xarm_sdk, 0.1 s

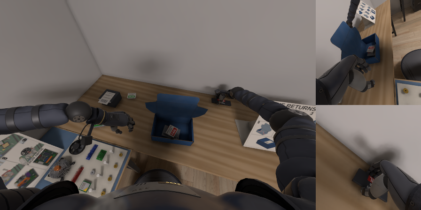R 670 -490 15, 0 0 -100, 97 -22 0, 44, tips 16 16 124, 21 75 125, 4 75 126, -13 74 122, -28 72 109. L 347 160 172, 0 0 -100, -29 96 -1, 30, tips 15 -24 124, 21 -69 125, 4 -70 125, -13 -70 122, -27 -72 109. Base. Head -1 52. Camera 125 -1 665, 61 -1 -79, -1 -100 0
right.set_servo_cartesian([669.8, -490.3, 15.0, -179.9, 0.1, 77.0])
right.set_gripper_position(388)
right.move_thumb(15.9, 15.9, 124.2)
right.move_index(21.2, 74.7, 125.3)
right.move_middle(4.2, 74.6, 125.6)
right.move_ring(-12.6, 74.1, 121.6)
right.move_little(-27.8, 72.3, 109.4)
left.set_servo_cartesian([346.6, 159.9, 172.3, -179.7, 0.0, -163.0])
left.set_gripper_position(270)
left.move_thumb(15.2, -24.0, 124.4)
left.move_index(21.0, -69.1, 125.1)
left.move_middle(4.1, -69.7, 125.4)
left.move_ring(-13.0, -70.3, 121.8)
left.move_little(-27.5, -72.2, 109.1)
base.move(0.0, 0.0, 0.0)
head.move(-0.6, 52.2)

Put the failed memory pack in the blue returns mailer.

right.set_servo_cartesian([668.9, -489.3, 16.8, -179.8, 0.0, 76.9])
right.set_gripper_position(248)
right.move_thumb(15.9, 38.9, 119.2)
right.move_index(20.2, 64.3, 123.7)
right.move_middle(4.2, 69.2, 123.9)
right.move_ring(-12.6, 72.1, 121.7)
right.move_little(-27.8, 71.9, 109.4)
left.set_gripper_position(272)
left.move_thumb(15.2, -24.1, 124.4)
left.move_index(21.0, -69.7, 125.7)
left.move_middle(4.1, -69.8, 125.0)
left.move_ring(-12.8, -70.5, 122.2)
left.move_little(-27.6, -72.2, 109.1)
